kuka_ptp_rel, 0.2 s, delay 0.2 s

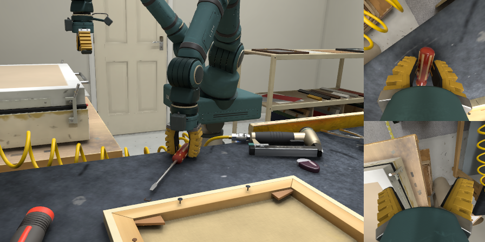R joints -30 47 5 72 -21 74 42, 564 99 227, 0 0 -100, 0 100 0, 87. L joints 43 28 -6 99 -16 39 13, 390 565 18, -1 -2 -100, -76 64 0, 27. Torso joints 104. Camera 702 1289 323, -37 -89 -28, -92 38 2

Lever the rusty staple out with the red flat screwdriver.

R: PTP_REL {A1 -0.01, A2 -0.04, A3 0.00, A4 0.06, A5 0.00, A6 -0.02, A7 0.02}
L: PTP_REL {A1 0.06, A2 -0.12, A3 -0.02, A4 0.29, A5 -0.04, A6 -0.36, A7 -0.02}
L: GRIP(41.7)
